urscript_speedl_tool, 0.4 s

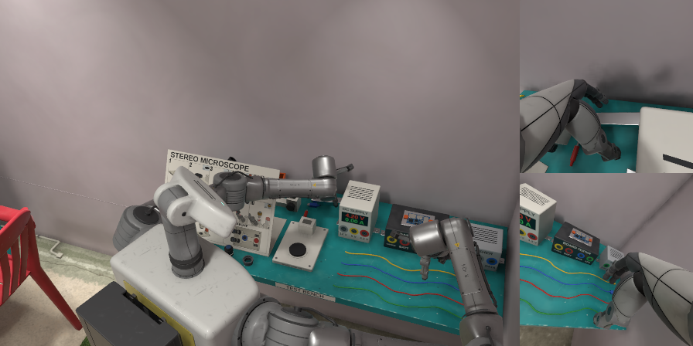R 402 1166 1012, 0 100 0, 66 0 76, 69, tips 12 8 134, 26 94 136, 7 94 135, -11 44 71. L 177 1303 1485, 25 97 -4, 26 -10 -96, 88, tips 10 1 134, 25 -103 136, 7 -104 135, -11 -43 72. Base. Camera 1362, -4 62 78, 100 7 0

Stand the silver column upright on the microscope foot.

speedl(in_tool([0.000, 0.000, 0.000, 0.00, 0.00, 0.00]), a=5) # right
rq_move(84) # right
set_thumb([0.000, 0.000, 0.000]) # right
set_index([0.000, 0.000, 0.000]) # right
set_middle([0.000, 0.000, 0.000]) # right
set_ring([0.000, 0.000, 0.000]) # right
speedl(in_tool([0.029, -0.009, -0.020, 0.00, -0.07, 0.47]), a=5) # left
rq_move(89) # left
set_thumb([0.007, -0.032, 0.000]) # left
set_index([0.002, 0.027, -0.003]) # left
set_middle([0.001, 0.029, 0.000]) # left
set_ring([0.000, 0.000, 0.000]) # left
set_base([0.000, 0.000, 0.000])
